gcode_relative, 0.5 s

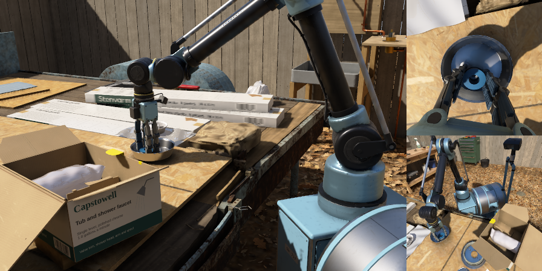R 574 574 93, 0 0 -100, -94 -33 0, 52. Camera -749 749 594, 91 -25 -33, -28 -96 -2

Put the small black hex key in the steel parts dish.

G91 G1 X0.4 Y0.1 Z-0.2 A0.0 B0.0 C0.0 S66.5
